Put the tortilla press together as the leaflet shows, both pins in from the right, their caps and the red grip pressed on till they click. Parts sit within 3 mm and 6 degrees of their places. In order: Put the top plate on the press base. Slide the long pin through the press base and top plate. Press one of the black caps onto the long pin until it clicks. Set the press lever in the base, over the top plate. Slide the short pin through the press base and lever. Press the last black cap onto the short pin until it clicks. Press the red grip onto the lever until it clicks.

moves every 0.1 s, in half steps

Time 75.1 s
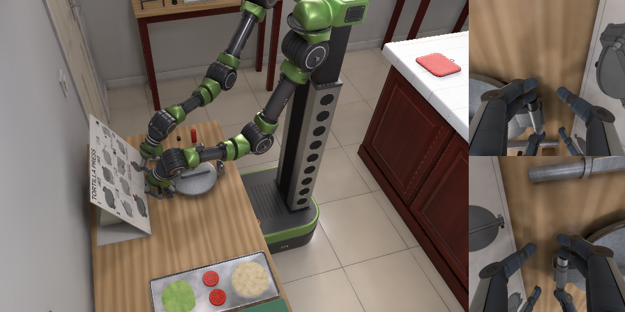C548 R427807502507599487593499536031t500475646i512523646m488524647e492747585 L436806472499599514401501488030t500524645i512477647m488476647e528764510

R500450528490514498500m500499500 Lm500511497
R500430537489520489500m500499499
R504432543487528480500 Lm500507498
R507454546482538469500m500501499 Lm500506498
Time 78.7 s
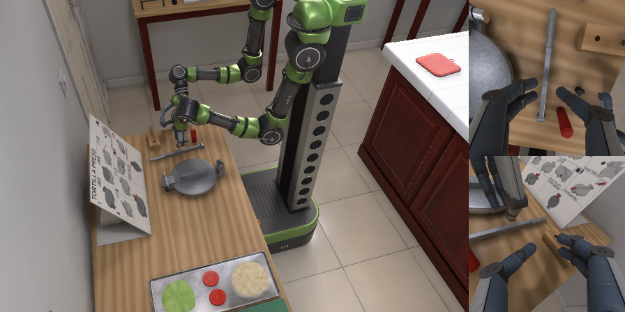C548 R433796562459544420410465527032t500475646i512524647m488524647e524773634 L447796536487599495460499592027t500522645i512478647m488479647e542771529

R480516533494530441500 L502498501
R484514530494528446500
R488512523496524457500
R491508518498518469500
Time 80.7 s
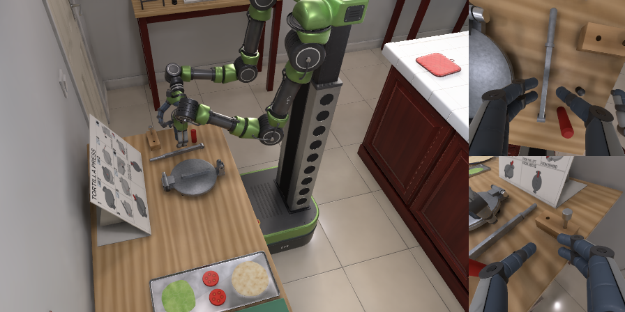C548 R430800567463556426411500545032t500475646i512524647m488524647e520773634 L447796536487599495460500592027t500522645i512478647m488479647e542771529

R502476501e498476499 L502476501e500476500
R502458501e498460499 L502458501e498460499
R502444501e498452499 L502442501e496450498
R503434499e498448499 L503434499e494446500
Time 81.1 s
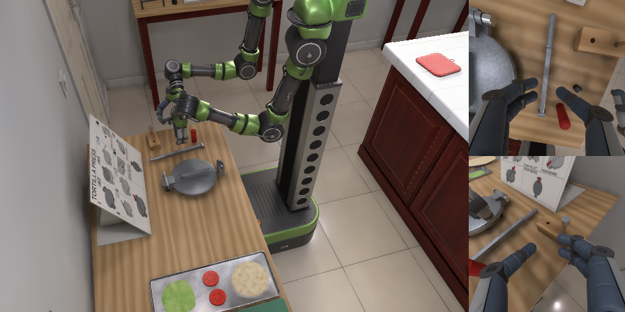C548 R430795567463556426411500545032t500475646i512524647m488524647e520768634 L447792536487599495460500592027t500522645i512478647m488479647e542766529

R503436499e498446499 L503436499e496446500
R503442499e498446499 L503444499e498446499
R502446501e498446499 L502446501e498446499
R502448501e498446499 L502448501e500446500
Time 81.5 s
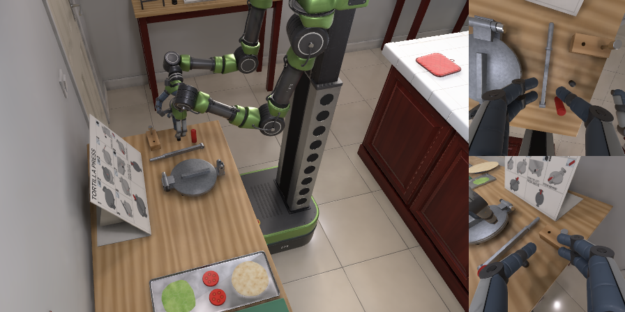C548 R430783567463556426411500545032t500475646i512524647m488524647e520758634 L447780535487599495460499592027t500522645i512478647m488479647e542757529

R502448501e498446499 L502446501e500446500
R502446501e498446499 L502446501e500446500
R502444501e498446499 L502446501e498446499
R502450501e498446499 L502450501e500446500
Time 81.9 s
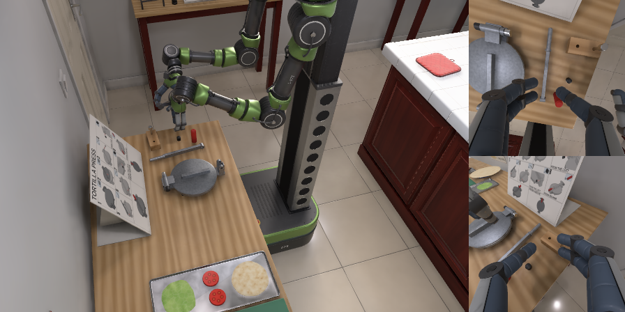C548 R430774567463556426411500545032t500475646i512524647m488524647e520749634 L447771536487599495460499592027t500522645i512478647m488479647e542747529

R502462501e498450499 L502462501e503450499
R502478501 L503478499
hold
hold
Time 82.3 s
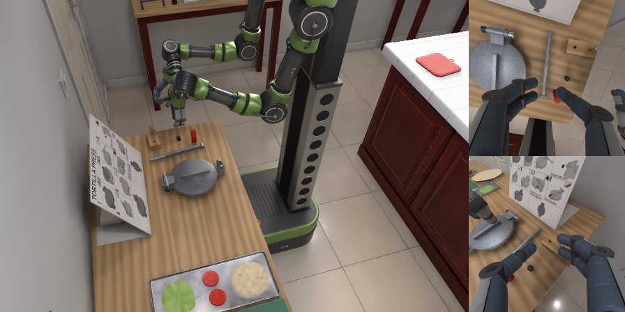C548 R430770568463556426411500545032t500475646i512524647m488524647e520743634 L447766536487599495460500592027t500522645i512478647m488479647e542741529

hold
R503498499
R503498499
R500502500 L504502502
R486518503 L504522502
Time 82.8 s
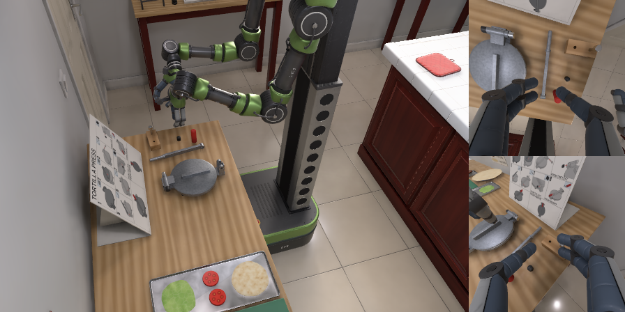C548 R430770567463556426411500545032t500475646i512524647m488524647e520743634 L447766535487599495460500592027t500522645i512478647m488479647e542741529

R468542509 L506550502
R447568513500502500500 L506584502500502500500
R433584516 L506608502
R438580516 L507620503
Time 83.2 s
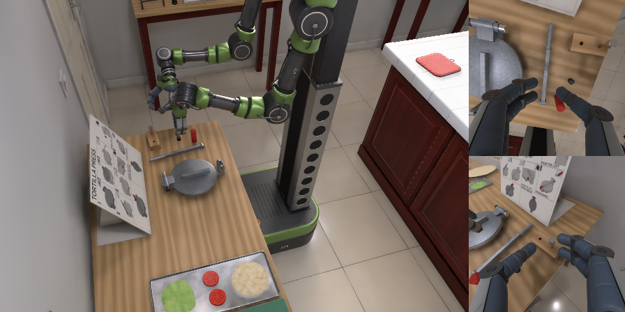C548 R420782569462556426411501546032t500475646i512524647m488524647e512742633 L448781536488599495461500592027t500522645i512478647m488479647e546742529

R452562513501502503500 L507620503499502502500
R474536507 L507600503
L508574501499502502500
L508542501
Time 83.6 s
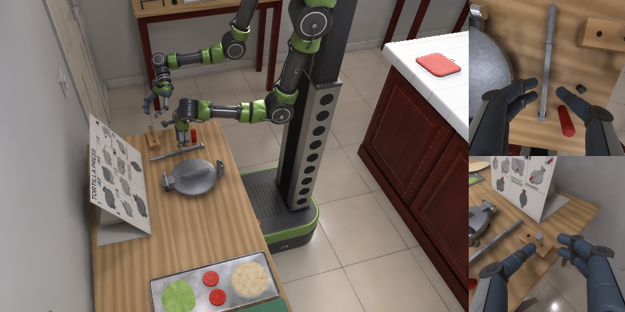C548 R415788571461555426411500546032t500475646i512524647m488524647e505740632 L449798536487599495462500592027t500522645i512478647m488479647e549743529

hold
hold
hold
L500498500
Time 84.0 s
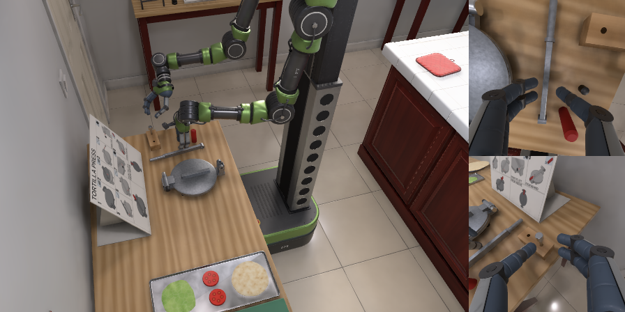C548 R415788571461556427411499546032t500475646i512524647m488524647e505740632 L449799536487599495462500592027t500522645i512478647m488479647e549743529

hold
R502498501
L501508498
L497526497
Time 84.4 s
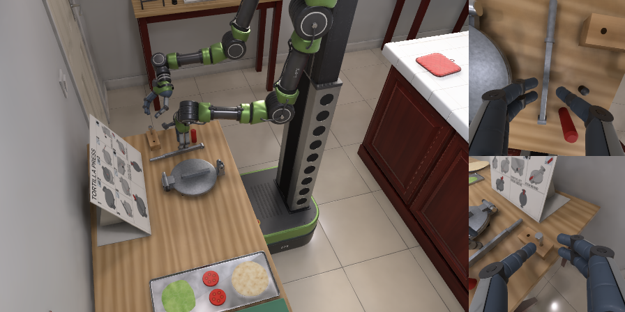C548 R415788571461556427411499546032t500475646i512524647m488524647e505740632 L449800536487599495462500592027t500522645i512478647m488479647e549743529

L494544493
L491550494
L493548495500502500500t500495500i500506500m500506500
L495542496
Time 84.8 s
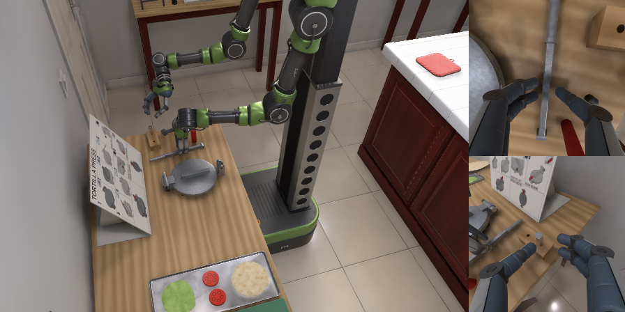C548 R415788571461556427411499546032t500475646i512524647m488524647e505740632 L447808535487599495462500593022t500520645i512481647m488482647e547742529

L499530497t500495500i500506500m500506500
L501516498t500495500i500506500m500506500
Lt500495500i500506500m500506500
Lt500495500i500506500
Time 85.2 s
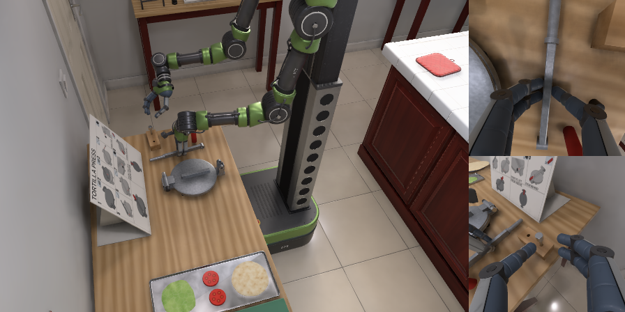C548 R416788571461556427411499546032t500475646i512524647m488524647e505740632 L447811535487599495463500593010t500515646i512487647m488487647e546742529

Lt500495500i500506500m500506500
Lt500499499i500502499m500502499
Lt500490496i500509496m500508497
Lt500482490i500515492m500515493
Lt500476487i500520490m500519491
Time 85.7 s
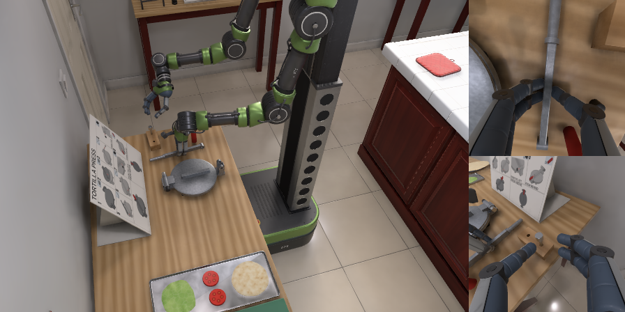C548 R415788571461556427411499546032t500475646i512524647m488524647e505740632 L447811535487599495463500593007t500513645i512489647m488489646e545742529

hold
Lt500478489
Lt500479489
L504488502
L504464500
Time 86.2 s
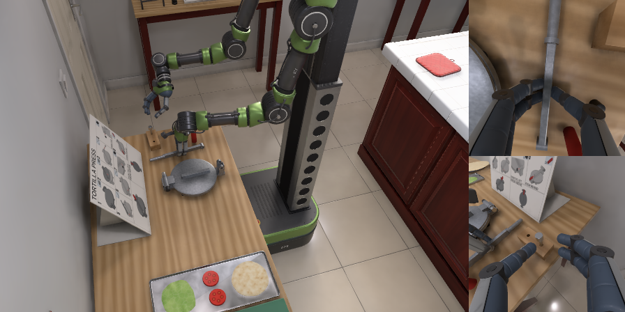C548 R415788571461556427411499546032t500475646i512524647m488524647e505740632 L447811535487599495463500593006t500512644i512489647m488489646e546742529

L511438483500500500500
L525418459498502499500
L544416429496504498500
L558426405496506499500
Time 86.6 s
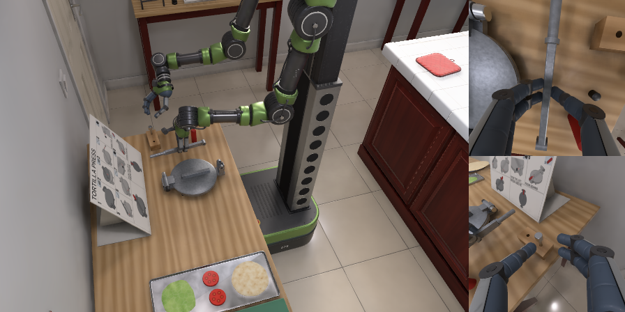C548 R415788571461556427411499546032t500475646i512524647m488524647e506740632 L449802531487599495463500593006t500512644i512489647m488489646e549743528

L566436391494506498500
L568442385494506498500
L567448389494506498500
L562458394494506498500
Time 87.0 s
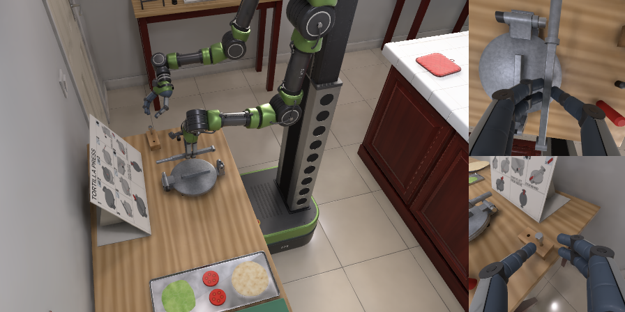C548 R415788571461556427411499546032t500475646i512524647m488524647e505740632 L460791513488599492467503594006t500512644i512489647m488489646e554743527

L552482415496506498500
L533512446
L516526476
L507522494
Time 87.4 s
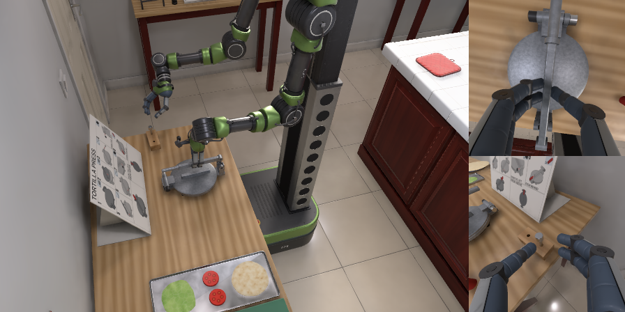C548 R415788571461556427411499546032t500475646i512524647m488524647e505740632 L468790499488599491469505595006t500512644i512489647m488489646e556743527

hold
hold
hold
L503498499507500503500
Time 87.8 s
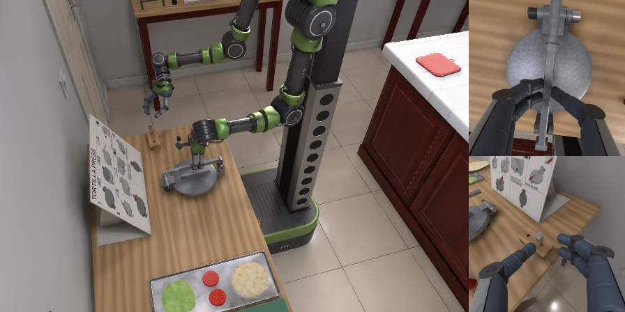C548 R415788571461556427411499546032t500475646i512524647m488524647e505740632 L468792499488599491470505595006t500512644i512489647m488489646e556743527

L503500497517500507500
L502502494526500511500
L502502494530500512500
L503502497528500511500
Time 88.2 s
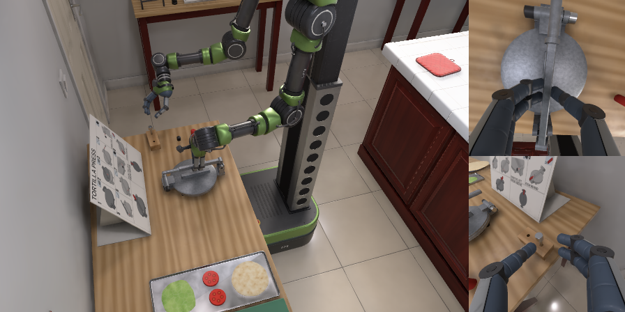C548 R415788571461556427411499546032t500475646i512524647m488524647e505740632 L468792499483599503470492595006t500512644i512489647m488489646e555743526

L503502499522500509500
L504506500
L503508499507500503500
L503506497
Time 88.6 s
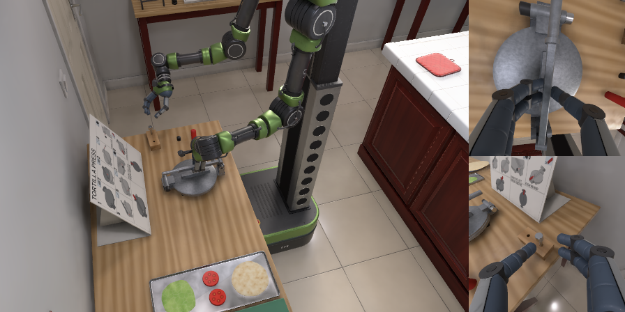C548 R415788571461556427411499546032t500475646i512524647m488524647e505740632 L468794498480597513470481594006t500512644i512489647m488489646e555743525

L504502495500500500500
L504500495493500497500
L502502501486500497500
L500504506479500494500
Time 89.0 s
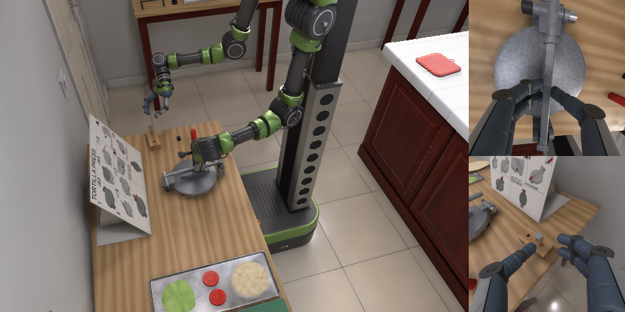C548 R415788571461556427411499546032t500475646i512524647m488524647e505740632 L468795498480597512470483594006t500512644i512489647m488489646e555743525

L500506511473500491500
L500510511471500491500
L500514511473500491500
L500516506481500492500
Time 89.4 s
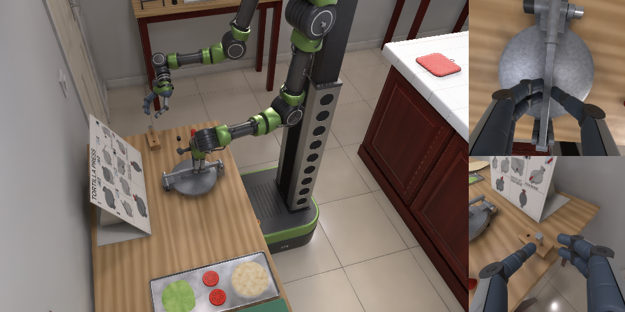C548 R415788571461556427411499546032t500475646i512524647m488524647e505740632 L468797499486599495469500595006t500512644i512489647m488489646e556743527

L500518504491500494500
L501514503
hold
L502502501
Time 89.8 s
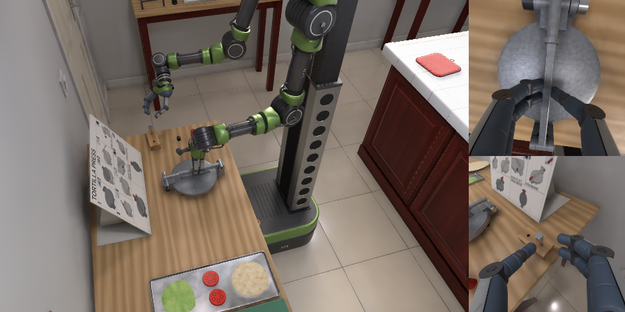C548 R415788571461556427411499546032t500475646i512524647m488524647e505740632 L468799499489599491469505595006t500512644i512489647m488489646e556743527

hold
hold
R494500526500504500500 L502502501501500498500t500489495i500511495m500509496
R488500551500508500500 Lt500501500i500501500m500501500
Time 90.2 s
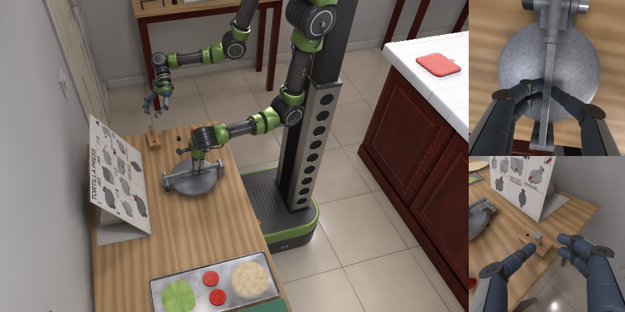C548 R415788573460556427412499547032t500475646i512524647m488524647e505740633 L467799499489599491469505595007t500512644i512489647m488489646e556743527

R485500569500510500500 Lt500501500i500499500m500499500
R486498566500508500500 Lt500502500i500497500m500497500
R491498544 Lt500503500i500496500m500496500
R495498522 L502496501t500507500i500491500m500492500
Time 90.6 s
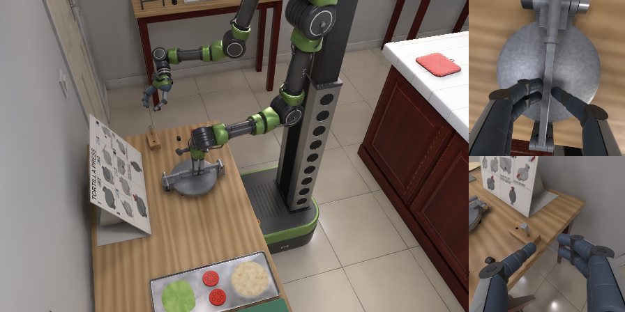C548 R412788583457556429414499551032t500475646i512524647m488524647e506740635 L467800499489599491469505595014t500516645i512485647m488485646e556743526

L505476504i500493500
L504452510499502502500t500504501i500496500m500496500
L497438540501508509500t500504501i500497500m500496500
L486440572500514517500
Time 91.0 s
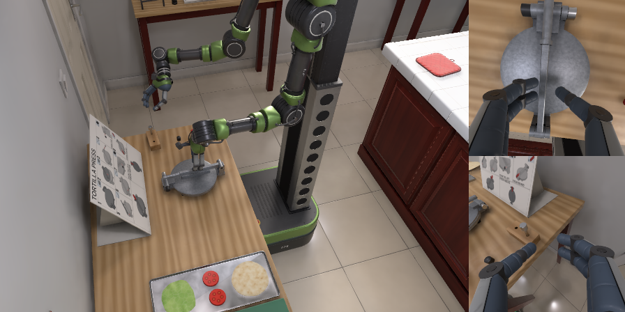C548 R412788583457556429414499551032t500475646i512524647m488524647e506740635 L467792503486599492471504596027t500522645i512479647m488479647e557743527

L472460605501520524500m500498500
L463482623500524528500
L456502629500528532500
L456516631502528533500
